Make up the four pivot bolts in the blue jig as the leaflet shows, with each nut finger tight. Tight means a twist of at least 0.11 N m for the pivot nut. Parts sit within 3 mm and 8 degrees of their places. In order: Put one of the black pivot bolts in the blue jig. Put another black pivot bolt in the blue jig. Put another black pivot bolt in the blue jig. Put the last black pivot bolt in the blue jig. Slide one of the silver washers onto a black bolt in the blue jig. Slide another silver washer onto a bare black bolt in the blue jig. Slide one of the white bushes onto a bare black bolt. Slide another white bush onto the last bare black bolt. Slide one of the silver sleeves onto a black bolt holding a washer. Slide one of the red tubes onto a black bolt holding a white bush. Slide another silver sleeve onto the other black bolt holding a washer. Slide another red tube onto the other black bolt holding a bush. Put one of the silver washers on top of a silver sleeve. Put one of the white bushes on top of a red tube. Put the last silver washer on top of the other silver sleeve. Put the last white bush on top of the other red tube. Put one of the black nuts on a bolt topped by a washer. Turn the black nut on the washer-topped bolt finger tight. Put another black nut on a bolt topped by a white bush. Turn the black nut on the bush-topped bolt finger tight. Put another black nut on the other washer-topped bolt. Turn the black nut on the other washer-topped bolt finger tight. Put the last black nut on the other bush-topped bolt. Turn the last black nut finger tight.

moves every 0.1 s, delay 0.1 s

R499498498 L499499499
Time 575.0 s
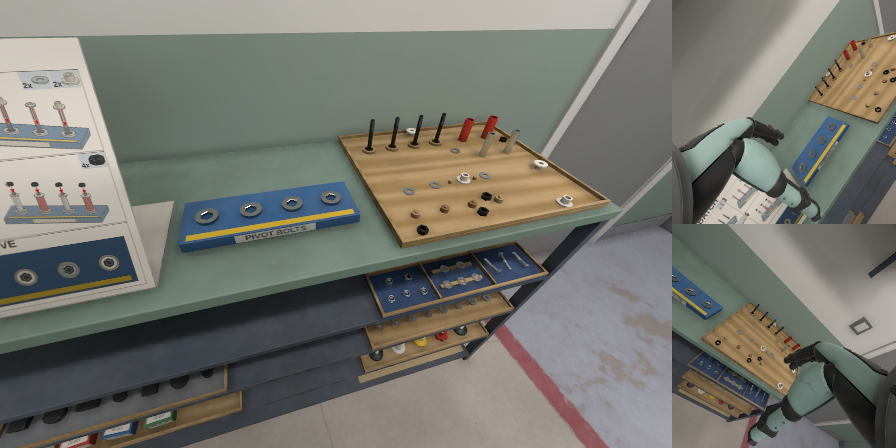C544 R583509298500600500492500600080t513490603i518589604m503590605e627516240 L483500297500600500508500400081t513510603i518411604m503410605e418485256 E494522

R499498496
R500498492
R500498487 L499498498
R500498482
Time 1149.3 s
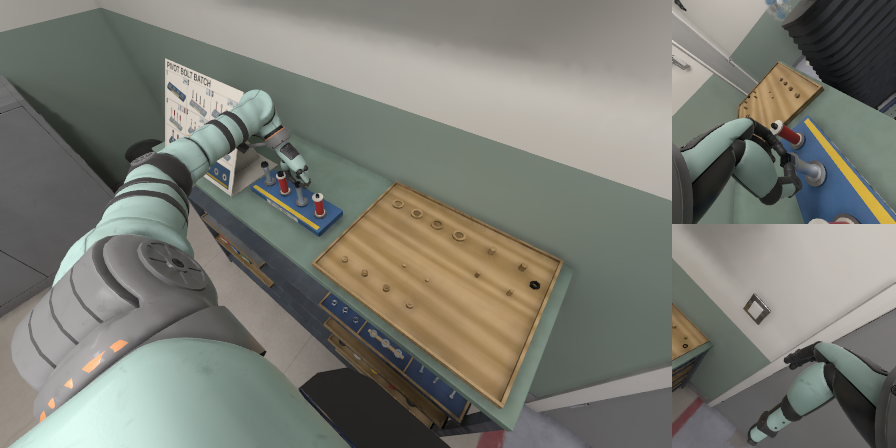C551 R627519247500600500565500576080t513490603i518589604m503590605e611518169 L470624390500600500422500562005t516474590i515449592m506463557e426573341 E540547

L500499499500510500500
L499499498500509500500m500500498
L499499498500505500500
L499499499500502501500
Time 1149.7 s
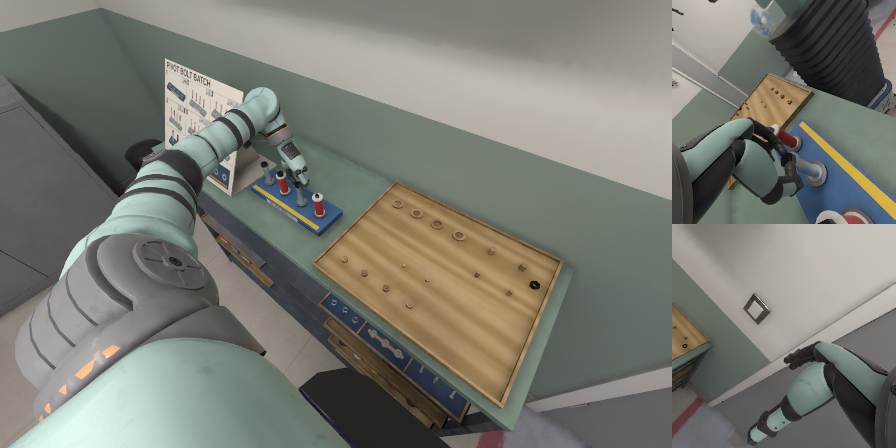C551 R627519247500600500565500576080t513490603i518589604m503590605e611518169 L470624390500600500431500572005t517474590i516449592m506463555e429572342 E540547

Lm500499498
hold
Lt499486492i502514491
Lt499489494i502512493
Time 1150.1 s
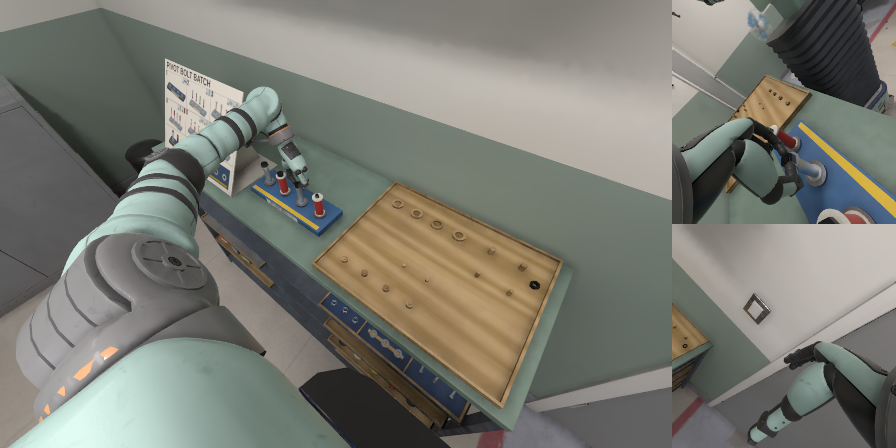C551 R627519247500600500565500576080t513490603i518589604m503590605e611518169 L470624390499600500431500573006t517474590i516449592m506462553e429572343 E540547

Lt498491495i501510494
Lt498492496i500509495
Lt499493497i499507496
Lt500494498
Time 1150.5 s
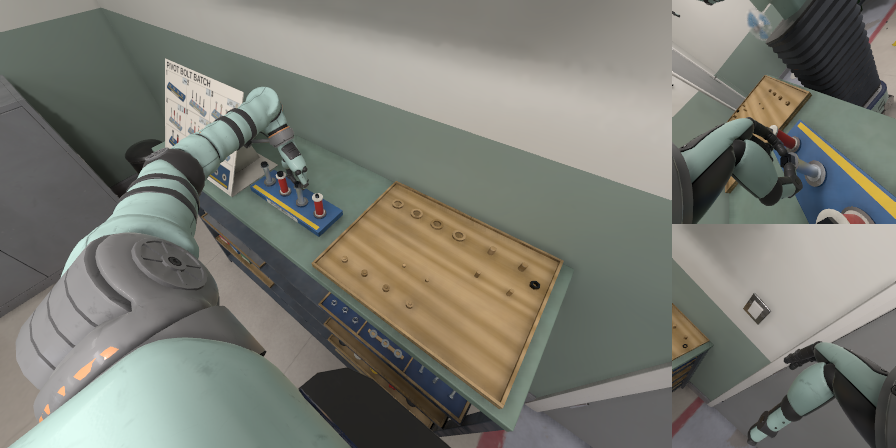C551 R627519247500600500565500576080t513490603i518589604m503590605e611518169 L470624390499600500431500573006t515475590i515449592m506462553e429572343 E540547

L500499499t500495498i501506497
hold
Li501505497
Lt500498499i500503499
Lt500500501i500501500
Lt500501500i500499500
Lt500502500i500498500
Lt500503500i500497500
Li500497500
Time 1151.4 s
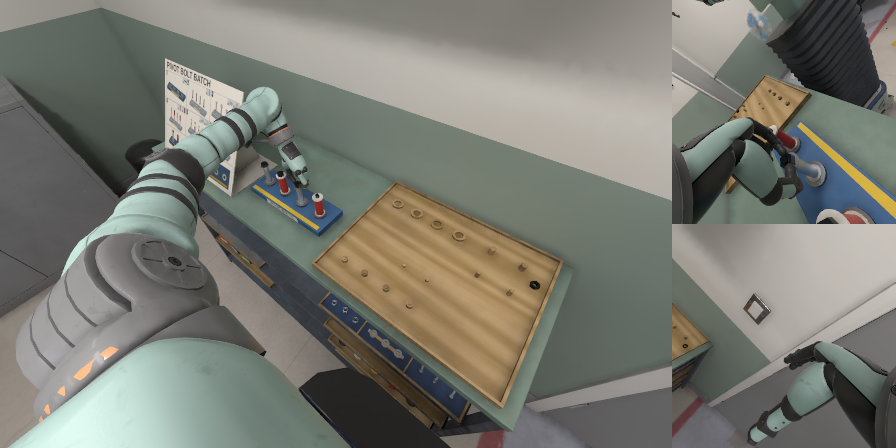C551 R627519247500600500565500576080t513490603i518589604m503590605e611518169 L470624390499600500431500573009t515476590i515447592m506462553e429572343 E540547

Lt499503500i500497500
Lt499501500i499497500m500501504
Lt499500500m500500505
Lm500500505
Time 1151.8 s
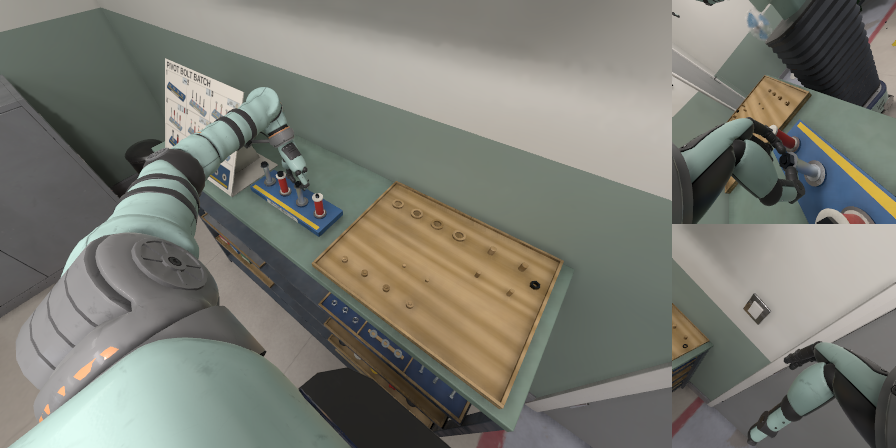C551 R627519247500600500565500576080t513490603i518589604m503590605e611518169 L470624390499600500431500573013t515479591i515444592m506463554e429572343 E540547

Lm500500505
Lm500500504
Lm500501504
hold
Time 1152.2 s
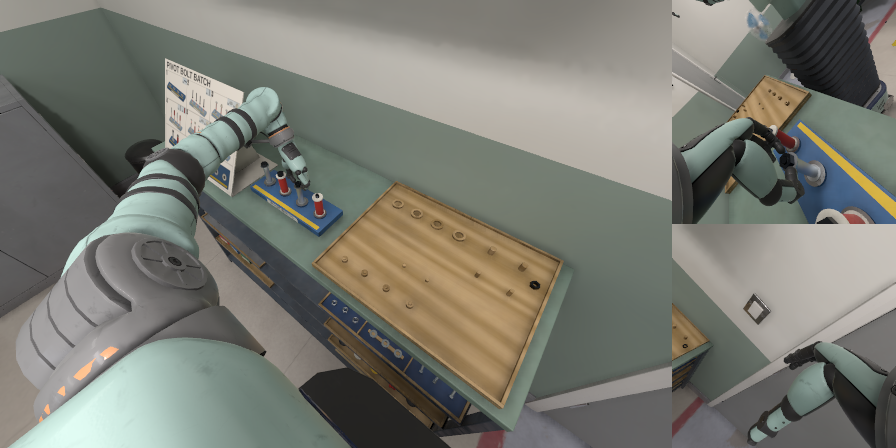C551 R627519247500600500565500576080t513490603i518589604m503590605e611518169 L470624390499600500431500573013t514479591i514443592m506463560e429572343 E540547

hold
L500498499500494499500
L500498499500489499500
hold
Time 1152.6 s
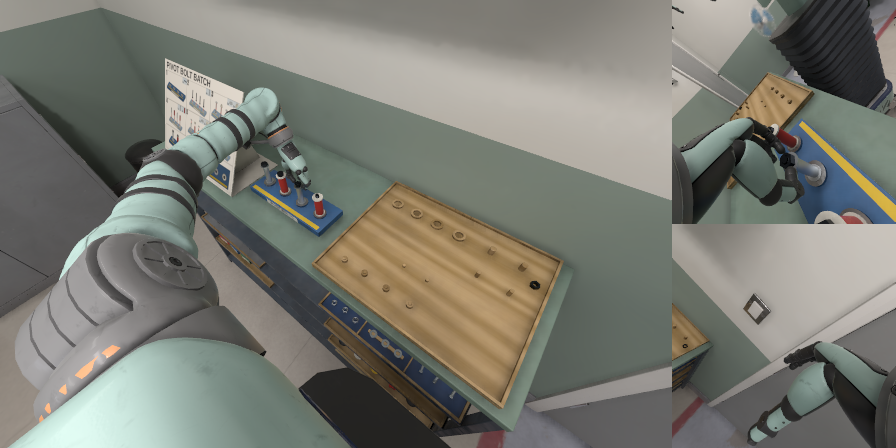C551 R627519247500600500565500576080t513490603i518589604m503590605e611518169 L470624390500600500425500567012t514479591i514443592m506464562e427573341 E540547

L499499499500498500500
hold
hold
Lt500497500i500503500
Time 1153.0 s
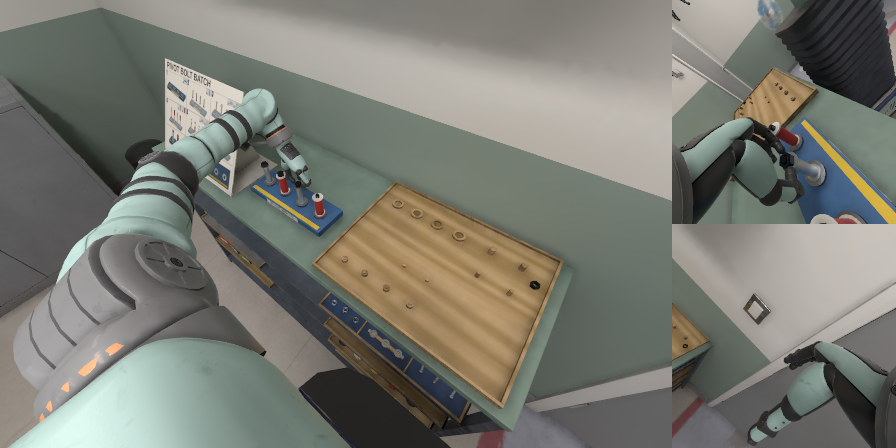C551 R627519247500600500565500576080t513490603i518589604m503590605e611518169 L470624390500600500424500565012t514479591i514443592m506464562e427573341 E540547

L500498498t500495500i500506500
Li501505500
Li501506500
Lt500502499i500501499
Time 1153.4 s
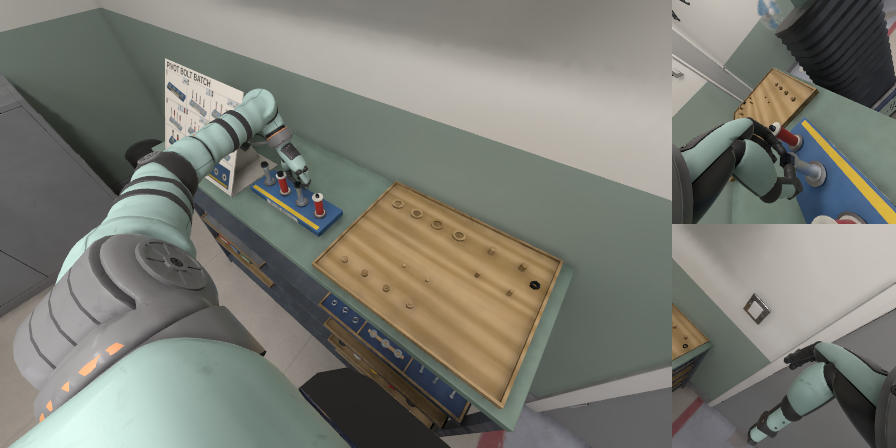C551 R627519247500600500565500576080t513490603i518589604m503590605e611518169 L470624390500600500424500565006t514475591i515448592m506464562e427573341 E540547

Lt500496497i501507496m500500499
Lt501489494i502511493m500500497
Lt502484492i503515491
L499498499500501500500m500500497
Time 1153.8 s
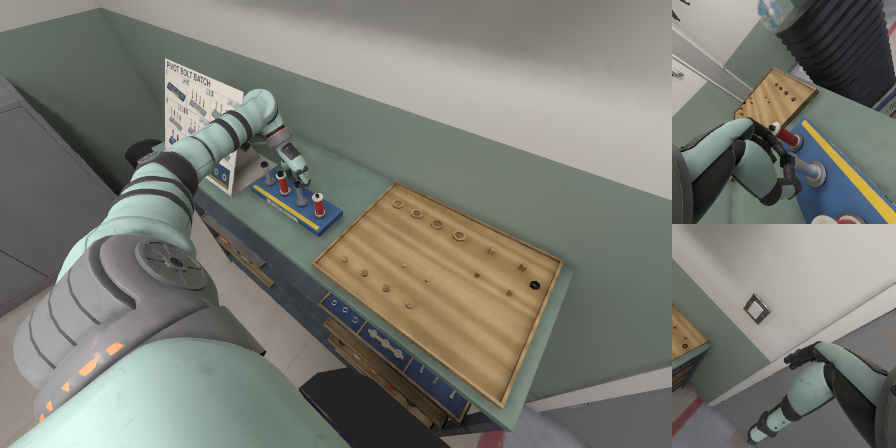C551 R627519247500600500565500576080t513490603i518589604m503590605e611518169 L470624390500600500424500565006t514475590i515449591m506464560e427573341 E540547

L499498499500505500500t502484492i503516491m500500497
L500498499501508500500
L500499498501510500500t501484492m500500497
L500499498500511500500
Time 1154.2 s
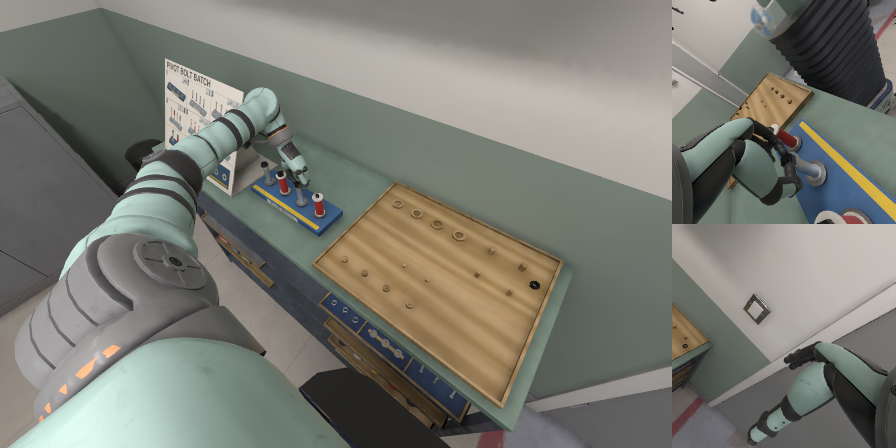C551 R627519247500600500565500576080t513490603i518589604m503590605e611518169 L470624390500600500432500573005t516475590i516450592m506464557e429573342 E540547

L499499499500511500500
L499499499500510500500i503516490m500500498
L499499498500506500500
hold
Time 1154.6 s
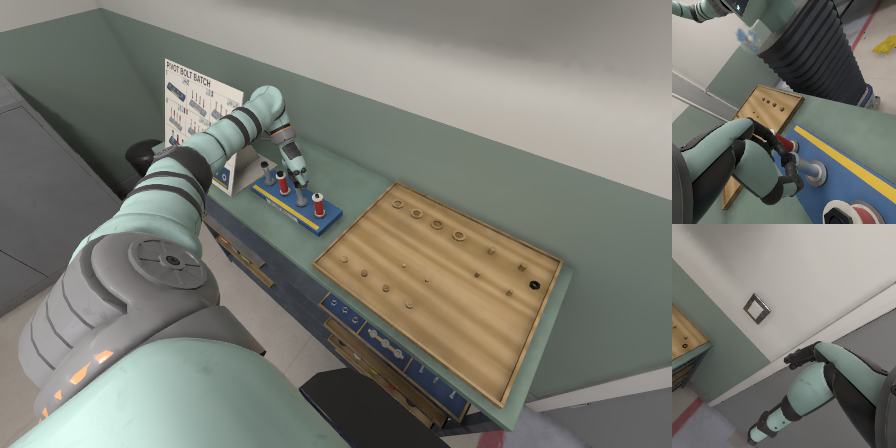C551 R627519247500600500565500576080t513490603i518589604m503590605e611518169 L470624389500600500442500581005t517475591i515450592m506464554e432572344 E540547

Lm500499499
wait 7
Lt498487494i503513492m500499499
Lt497490495i502511494
Lt497491496i502510495
L500499499t497493496i502508495
Lt497494497i501508496
Lt498495498i501506497
